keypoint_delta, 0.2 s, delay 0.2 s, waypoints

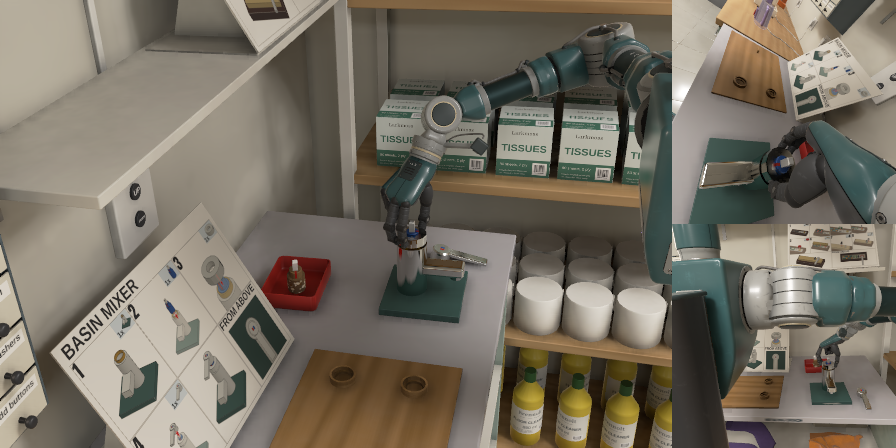R 107 736 1282, 1 100 1, -70 1 -72, 45, tips 14 18 124, 24 78 125, 6 78 125, -9 40 59, -21 40 53. Base. Camera 1753, -2 48 87, 100 5 0

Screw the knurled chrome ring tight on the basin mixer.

R501501500503500453492498546t503526494i498487498m500487497r500501499l500501498 B500500500
